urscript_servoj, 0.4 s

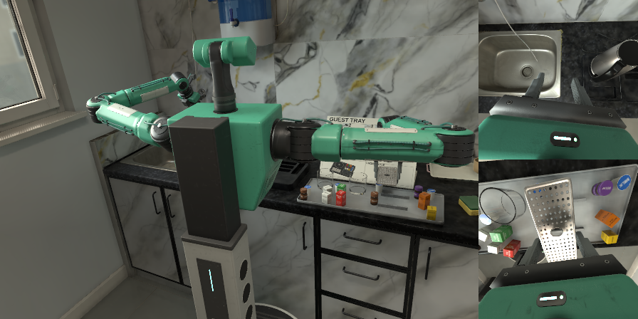R joints 80 87 -90 117 85 -82 29, 439 -483 133, 1 -1 -100, 2 -100 1, 71. L joints 133 78 -121 116 81 -68 24, 581 431 346, 59 -1 -81, -22 -96 -15, 56. Torso joints 663. Base. Camera -943 -517 804, 83 40 -39, 40 -91 -10
servoj([1.3983, 1.5199, -1.5627, 2.0441, 1.4756, -1.4274, 0.5104]) # right
rq_move(90) # right
servoj([2.3290, 1.3563, -2.1060, 2.0278, 1.4141, -1.1878, 0.4224]) # left
rq_move(124) # left
set_torso([0.663])
set_base([0.000, 0.000, 0.0000])

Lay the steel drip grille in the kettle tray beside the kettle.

servoj([1.4700, 1.3286, -1.6427, 2.1417, 1.4525, -1.4448, 0.5193]) # right
rq_move(108) # right
servoj([2.3301, 1.3574, -2.1052, 2.0291, 1.4147, -1.1893, 0.4222]) # left
set_base([0.000, 0.000, -0.0004])
